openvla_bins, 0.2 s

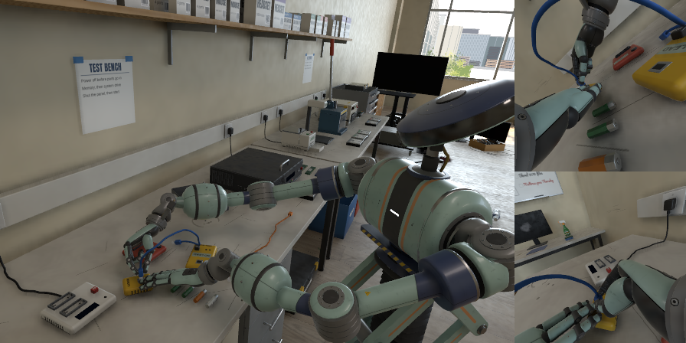R -331 280 1002, 25 89 -38, -91 9 -39, 0, tips 15 39 124, 16 60 125, 7 44 70, -10 40 62. L -233 370 1008, -34 89 31, 93 37 -4, 33, tips 55 -104 74, 27 -146 93, 4 -157 97, -17 -145 97. Camera 1460, 7 -93 -35

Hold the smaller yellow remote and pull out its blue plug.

129 119 125 128 128 128 0 128 128 128 128 128 128 128 128 127 128 128 127 128 128 128 128 128 128 46 128 128 128 128 130 129 128 129 129 128 128 128
